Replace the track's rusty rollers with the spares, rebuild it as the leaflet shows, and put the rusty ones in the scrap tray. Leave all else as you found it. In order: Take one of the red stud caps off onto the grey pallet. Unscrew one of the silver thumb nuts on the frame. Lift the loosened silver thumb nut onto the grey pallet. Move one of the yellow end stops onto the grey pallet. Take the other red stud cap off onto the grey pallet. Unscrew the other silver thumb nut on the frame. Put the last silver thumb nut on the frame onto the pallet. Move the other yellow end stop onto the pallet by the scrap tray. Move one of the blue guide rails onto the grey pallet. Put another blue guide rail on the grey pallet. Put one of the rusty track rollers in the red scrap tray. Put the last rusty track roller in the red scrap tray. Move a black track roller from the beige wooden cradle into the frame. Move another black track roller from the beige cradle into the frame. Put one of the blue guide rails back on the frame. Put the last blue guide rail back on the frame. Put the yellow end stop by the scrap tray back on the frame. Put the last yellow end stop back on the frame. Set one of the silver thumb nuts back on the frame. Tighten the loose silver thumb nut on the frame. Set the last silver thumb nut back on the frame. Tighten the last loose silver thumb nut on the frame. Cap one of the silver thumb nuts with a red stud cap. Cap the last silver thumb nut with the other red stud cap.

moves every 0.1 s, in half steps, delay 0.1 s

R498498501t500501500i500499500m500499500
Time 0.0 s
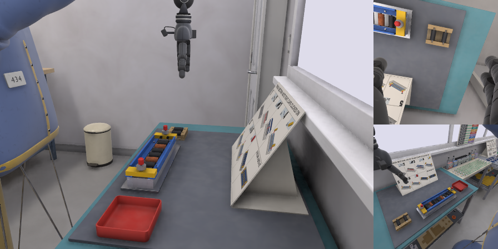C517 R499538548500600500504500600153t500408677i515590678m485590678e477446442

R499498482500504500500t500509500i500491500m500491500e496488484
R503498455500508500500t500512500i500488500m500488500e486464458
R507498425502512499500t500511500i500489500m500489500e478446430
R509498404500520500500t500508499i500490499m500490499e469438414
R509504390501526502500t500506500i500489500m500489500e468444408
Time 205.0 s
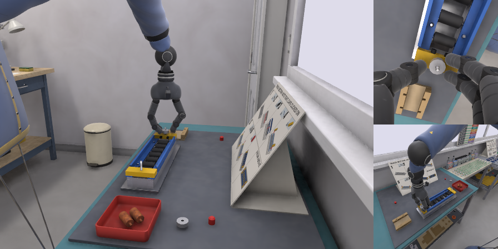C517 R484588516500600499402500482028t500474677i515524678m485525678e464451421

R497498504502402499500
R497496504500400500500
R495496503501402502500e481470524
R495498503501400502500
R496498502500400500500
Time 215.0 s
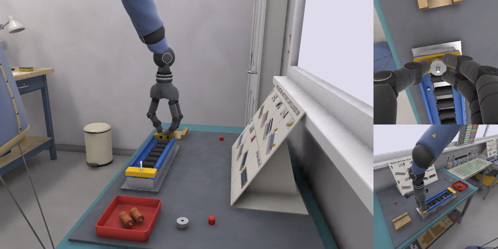C517 R483589517500600500588500452017t500480677i515519679m485521679e447429439

R499498503499598498500t500506497i500495498m500495498
R499498503500600500500t500510495i500491497m500491497
R500498500500598500500t500511495i500490497m500490497e530536475
R500496500498598501500t500512495m500490496
R499496503498598501500i500491497m500491497
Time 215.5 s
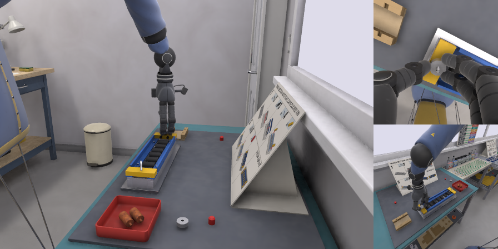C517 R484589517500600500513500401015t500481677i515518678m485519678e455437431

R498496501499598498500e522536479
R498496501499600498500
R498496501500598500500
R498496501500598500500e522536481
R498496501500598500500
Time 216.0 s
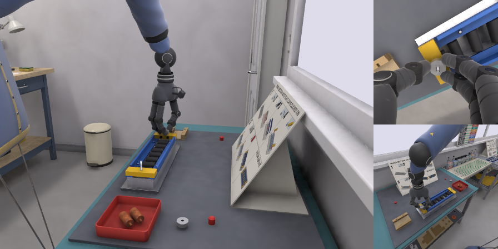C517 R484589517500600500427500432015t500481677i515518678m485519678e461447424

R498496501500596500500
R496496502500598500500e516536484
R496494502498600501500
R496496502500600500500
R496496502500596500500e515532485
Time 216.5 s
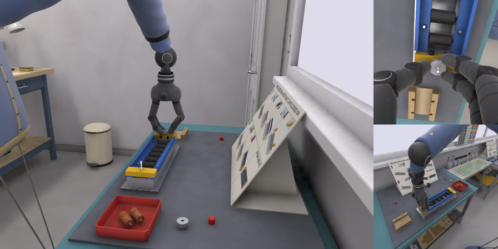C517 R484589516500600500402500520015t500481677i515518678m485519678e466456419

R496494502500594500500
R496494502500596500500
R495494503500596500500e513532491
R495496503500596500500
R496494505500594500500
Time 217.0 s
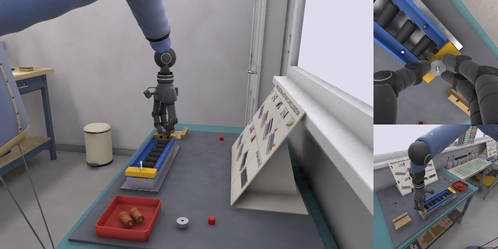C517 R484589515500600500455500589015t500481677i515518678m485519678e470465414

R496494505500596500500e510530492
R496494505500596500500
R496494505500594500500
R497494504500594500500e508526498
R498494505500594500500
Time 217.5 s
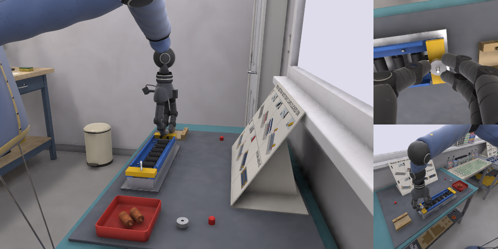C517 R483590515500600500543500590015t500481677i515518678m485519678e473474412

R498494505500594500500
R498494505500566500500e504516500
R499494503499528498500
R499494503
hold
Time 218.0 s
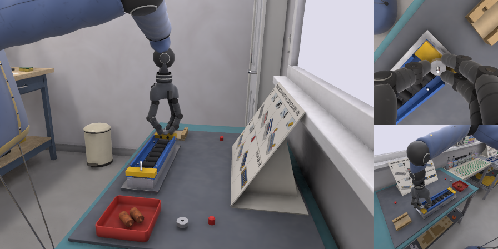C517 R483590516501600500585500552015t500481677i515518678m485519678e474478412

Rt500511496i500492497m500493498
R501494502500498500500t500505498i500497499m500497499
R500492500500494500500t500499500i500501500m500501500e496484500
R500490500500482500500t500498500i500502500m500502500e492474502
R500490500500464500500t500497500i500503500m500503500e494478501
R500492500500438500500t500497500i500503500m500504500e495482503
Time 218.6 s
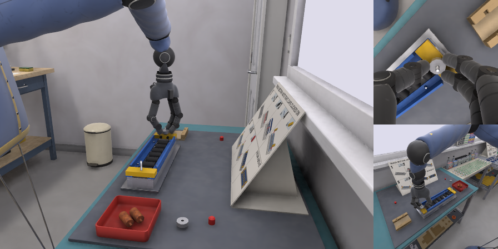C517 R483589516500600500580500561019t500479677i515520678m485520678e473475412

R499498498500418500500t500496500i500504500m500504500e493478504
R500498500500406500500
R501496502500402500500
R499498503500404500500e491476509
R499498503500406500500
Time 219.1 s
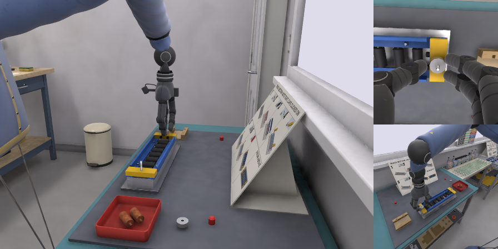C517 R483588515500600500510500599027t500474677i515524678m485524678e471468413

R499498503500404500500e491472512
R501498502500404500500
R501496502500402500500e488470511
R499498503500406500500
R497496504500406500500e487472514
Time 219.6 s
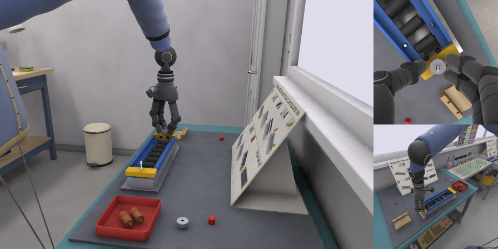C517 R484588515500600499427501568028t500474677i515524678m485525678e468460417

R497498504500404500500
R500498504500404500500e486470517
R497498504500404500500
R497496504500404500500e485470518
R497498504500402500500
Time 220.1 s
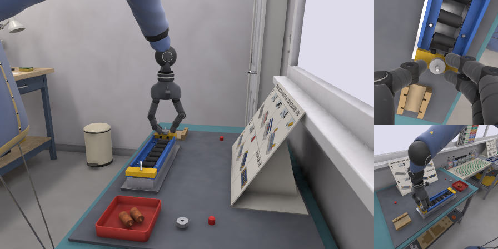C517 R484588516500600499401500483028t500474677i515524678m485525678e464451421

R497498504502402499500e482468521
R495498503500398500500
R495496503500400500500
R497498504501402502500e480472522
R498498501501400502500
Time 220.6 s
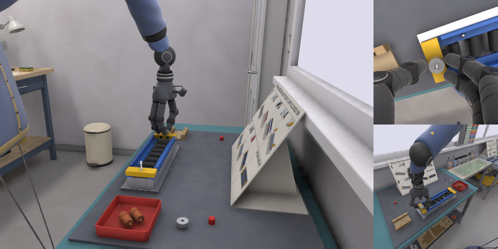C517 R484588516500600499456499410028t500474677i515524678m485525678e458442428

R495498503500400500500
R495496503502400499500e476470527
R494498501503398501500
R495498498500402500500
R496498497500400500500e474472535
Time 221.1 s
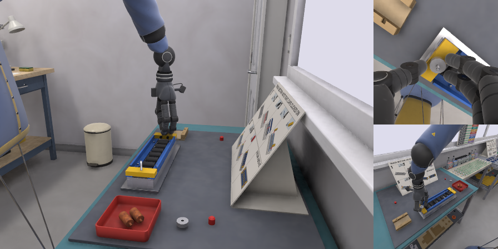C517 R483588517500600500549500413028t500474677i515524678m485525678e451432435

R496498500500400500500
R497496499500400500500
R497500499501410502500e486490521
R500502500501430502500e511512494
R498504501500456500500e523524480
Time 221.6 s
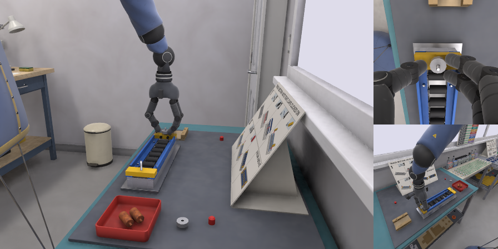C517 R483589516500600499599500484028t500474677i515524678m485525678e443425444

R498502501500482500500
R498498501
hold
hold
R499498503499504498500t500506500i500494500m500495500
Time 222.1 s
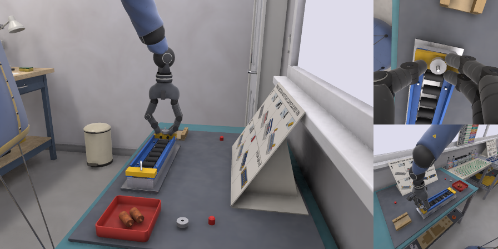C517 R483589516500600499600500497028t500474677i515524678m485525678e446427441

R499500503499512498500e513514491
R498498505500546500500t500506500i500494500m500495500e540540460
R498498505500582500500t500506500i500499500m500494500
R501498502500598500500t500501499i500498499m500499499
R499498503499600498500t500507497i500495498m500495498
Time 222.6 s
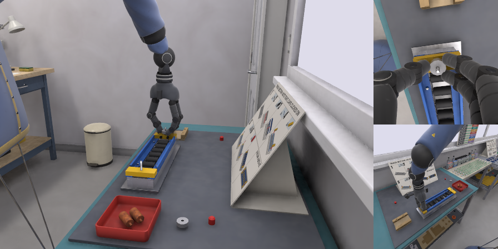C517 R483589517500600500589500455017t500480678i515519679m485520679e452433435

R499498503499598498500t500514494i500490496m500491496
R499498503500600500500t500520492i500486495m500487495
R501498502500600500500t500518492e524538478
R501498502499598498500
R501496502499600498500
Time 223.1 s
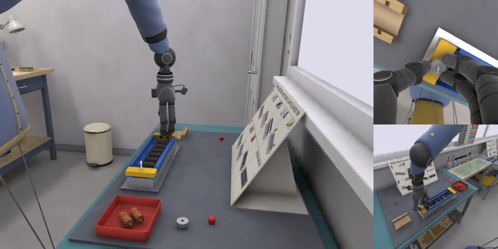C517 R483589517500600500516500401015t500481676i515518678m485518677e459443427

R500496500500600500500
R500496500500598500500e520536482
R500496500500600500500
R500496500500600500500
R500496500500598500500e516534487
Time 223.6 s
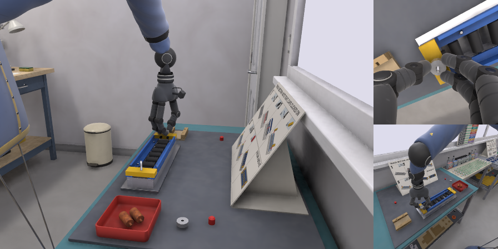C517 R484590517501600500429500430015t500481676i515518678m485518678e465453421

R497496499498598501500
R497496499498600501500
R497496499500598500500e514534488
R497496499500592500500e506516494
R496496502500576500500
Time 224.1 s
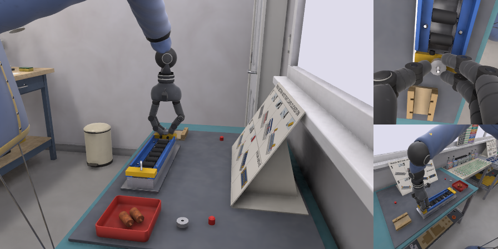C517 R484590516500600500401500516014t500482676i515518678m485519678e469462416

R496496502499564498500e505514497
R496496502500562500500
R496496502500562500500
R498496501500562500500
R496496502500560500500e507518496
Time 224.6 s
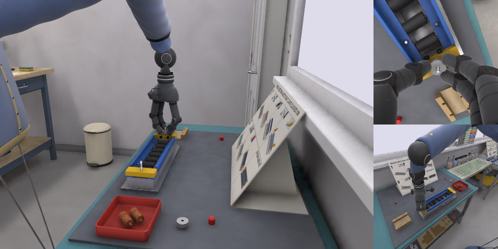C517 R484590515500600500430500571015t500481676i515518678m485519678e470466414

R496494502500560500500
R497496504500554500500e499498503
R497496504500538500500
R498498501500494500500e504510498
hold
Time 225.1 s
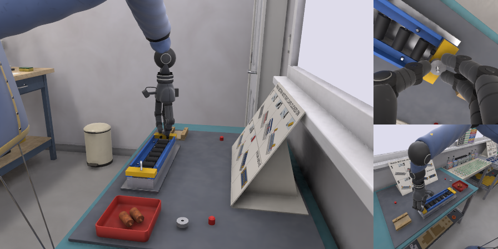C517 R484590515500600500466500594015t500481676i515518678m485519678e471468414

hold
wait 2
Rt500514495i500489497m500490497
R497498504497500499500t500505498i500496499m500496499
Rt500499500i500501500m500501500
Rt500498500i500502500m500502500
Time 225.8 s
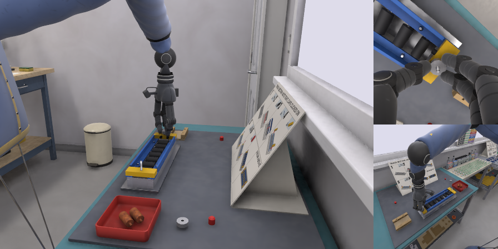C517 R484590515500600499459501591016t500481676i515518678m485519678e471469414

R498498501t500498500i500503500m500504500
Rt500497500i500504500m500504500
Rt500494500i500507500m500507500
Rm500504500
hold
R498488501i500501500
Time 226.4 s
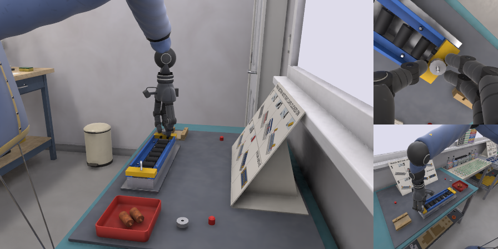C517 R484590515500600499459501591029t500474677i515525678m485526678e471469414

R498468501e492478498
R498454496500496500500e479448500
R499452489500492500500e474438494
R502460470500480500500e480456472
R506476435500464500500e484472441
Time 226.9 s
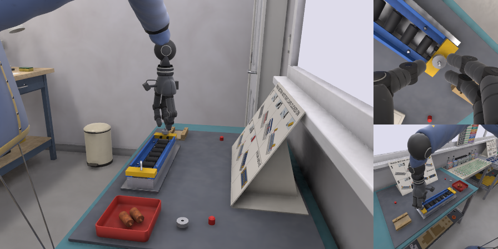C517 R484582514501600499456501590031t500473677i515527678m485526678e467459413

R510490410500448500500e482480421
R511496398500438500500
R511496398500432500500e483502407
R511496398500426500500e480500409
R510498401498424501500e472488420
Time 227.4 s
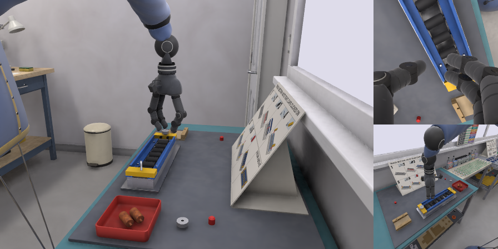C517 R487579490501600500418501557031t500473677i515527678m485526678e462453391

R510498401497422499500e468484424
R511496403497420499500e466486425
R510496406498418501500e465488428
R509498408498418501500e464488433
R510498410500420500500e462488439
